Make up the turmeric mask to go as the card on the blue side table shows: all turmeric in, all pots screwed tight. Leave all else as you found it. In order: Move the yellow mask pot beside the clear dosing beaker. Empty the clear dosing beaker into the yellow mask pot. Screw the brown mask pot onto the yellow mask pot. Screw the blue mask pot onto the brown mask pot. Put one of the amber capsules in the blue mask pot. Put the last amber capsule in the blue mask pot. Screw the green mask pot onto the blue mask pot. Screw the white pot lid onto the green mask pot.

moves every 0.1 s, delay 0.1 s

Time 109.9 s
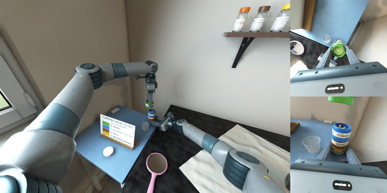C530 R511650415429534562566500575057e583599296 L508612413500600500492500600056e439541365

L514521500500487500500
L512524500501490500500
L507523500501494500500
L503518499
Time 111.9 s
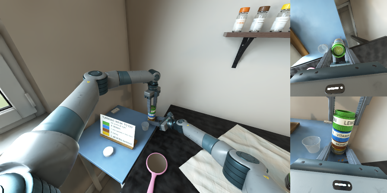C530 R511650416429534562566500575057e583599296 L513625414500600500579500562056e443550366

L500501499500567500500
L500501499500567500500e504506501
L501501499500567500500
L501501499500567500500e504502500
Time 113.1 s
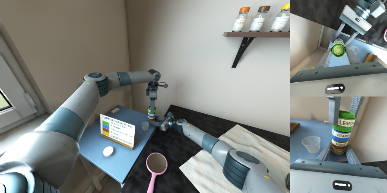C530 R511650416429534562566500575057e583599296 L513625414499600500479500402056e442552366

L501501498500567499500
L501501498500567500500
L501501498500567500500e504506501
L501501498500567500500
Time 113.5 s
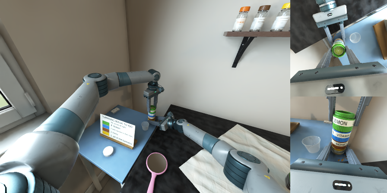C530 R511649415429534562566500575057e583599296 L513625414500600500420500440056e442552366

L501501498500567500500e505503501
L500501498500567500500
L500501498500567500500
L500501498500563500500e504502501
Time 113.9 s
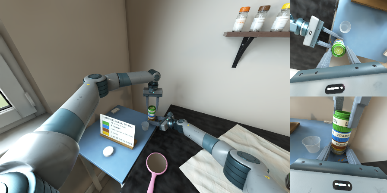C530 R511649416429534562566500575057e583599296 L513625414500600500404500527056e442553366

L500501498500544500500
L500501498500523500500
hold
hold
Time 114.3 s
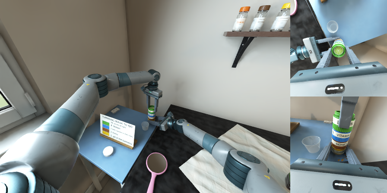C530 R511649416429534562566500575057e583599296 L513625414500600500427500569056e442553366

hold
L500501498500500500512
hold
hold
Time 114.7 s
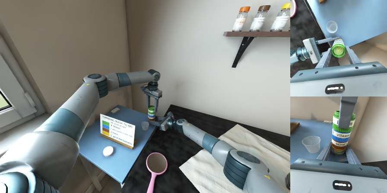C530 R511649415429534562566500575057e583599296 L513626414500600500428500569068e442553366

L500498499
hold
hold
L500498499500497500500
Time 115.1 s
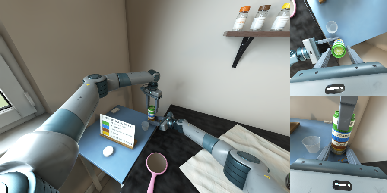C530 R511649415429534562566500575057e583599296 L513626414500600500428500569068e442553366

L500498499500483500500
L500498499500466500500
L501498498500454500500
L501498498500450500500e506500501
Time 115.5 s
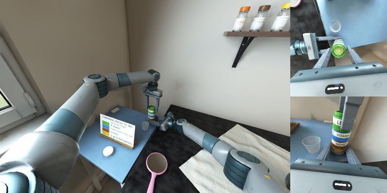C530 R511649415429534562566500575057e583599296 L513625414500600500409500542068e442553366

L500498498500449500500
L500499499500451500500
L500499499500466500500
hold
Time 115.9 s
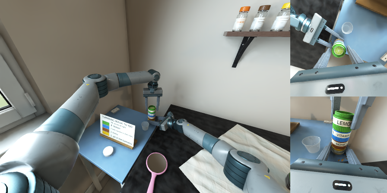C530 R511649415429534562566500575057e583599296 L513625414500600500401500486068e442553366

hold
hold
hold
L500499498500500500460
L500499498500500500460
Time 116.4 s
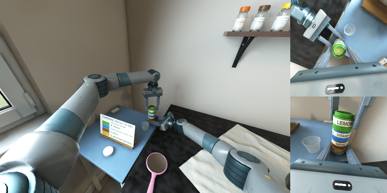C530 R511649415429534562566500575057e583599296 L513625414500600500402500482059e442553366

L500499499500500500460
L500499499500500501490
L500499499500500501490
L500499499500500500490
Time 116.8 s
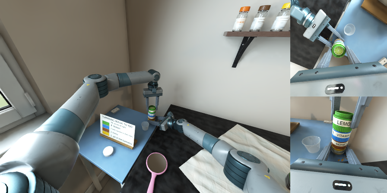C530 R511649415429534562566500575057e583599296 L513625414500600500402500482057e442553366

L500499499500507500500
L500499499500519500500e504498500
L500499498500531500500
L500499498500537500500
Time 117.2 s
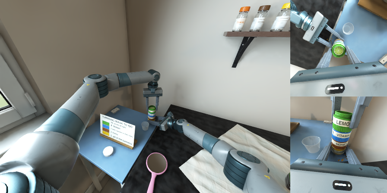C530 R511650415429535562566500575057e583599296 L513626414500600500400500501057e442553366

L500500498501538500500
L501500499500539500500
L501500499500539501500
L501500499500539500500e505500500
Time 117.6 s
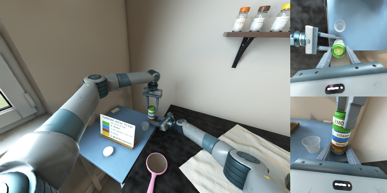C530 R511650416430534563567500574057e583599296 L513626414500600500411500545057e442554367

L500500498500533500500
L500499498500521500500
hold
hold
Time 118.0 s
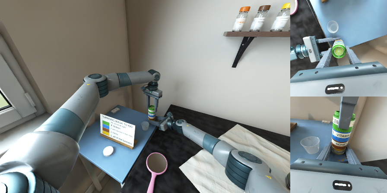C530 R512649416432534565569500572057e584599296 L513625414500600500425500566057e442553367

hold
hold
L501499498500504500519
hold
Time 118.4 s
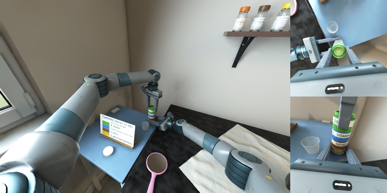C530 R512649416431534564568500573057e584599296 L513625414500600500426500567062e442553366

hold
L500489499
L500475499
L495463495501496500500
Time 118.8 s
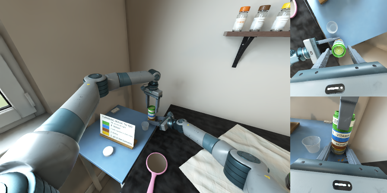C530 R511649415429534562566500575057e583599296 L513624414500600500428500569076e442553366

L489458487501490500500
L477462476500479500500
L466468465500469500500
L458475458499462500500e447488489
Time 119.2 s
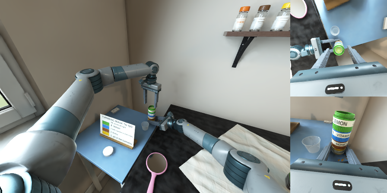C530 R511649415429534562566500575057e583599296 L506609407500600501415500552076e432545365

L455480453499460500500e445489486
L454484452499459500500e445492483
L453488451499458500500e447496481
L453491451499458500500
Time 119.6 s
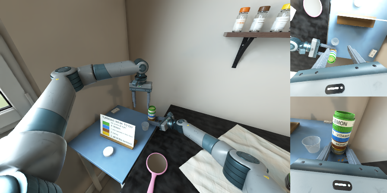C530 R511650416429534562566500575057e583599296 L490604391500600501400500505076e411543359

L453493450499458500500
L452495450499459500500
L452497450499458500500
L452502451498457500500
